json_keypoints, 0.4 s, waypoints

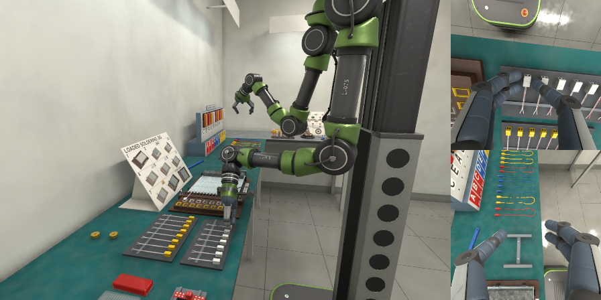R 446 -562 370, -1 -63 -78, -100 -7 7, 62, tips 0 -40 146, 12 39 146, -12 39 147. L 398 168 30, 0 0 -100, -1 100 0, 15, tips 0 17 146, 12 -16 146, -12 -16 147. Base. Camera 258 905 481, 20 -95 -24, -98 -20 0
{"right": {"points": [447.3, -486.8, 463.6, 486.6, -559.1, 367.2, 405.0, -564.8, 373.0], "thumb": [0.0, -40.1, 145.6], "index": [11.5, 38.8, 146.4], "middle": [-11.5, 39.1, 146.8]}, "left": {"points": [398.4, 168.2, 150.4, 397.7, 185.9, 30.4, 398.2, 150.6, 30.3], "thumb": [0.0, 16.7, 145.5], "index": [11.5, -15.7, 146.5], "middle": [-11.5, -15.6, 146.7]}, "base": [0.0, 0.0, 0.000]}

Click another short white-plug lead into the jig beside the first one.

{"right": {"points": [446.8, -486.2, 463.3, 486.5, -558.8, 367.2, 404.7, -564.5, 372.8], "thumb": [0.0, -40.4, 145.1], "index": [11.5, 39.2, 146.4]}, "left": {"points": [398.5, 170.6, 145.8, 397.8, 183.1, 25.8, 398.6, 157.8, 25.9], "thumb": [0.0, 12.2, 145.5], "index": [11.5, -11.2, 146.5], "middle": [-11.5, -11.0, 146.7]}, "base": [0.7, -0.8, 0.000]}
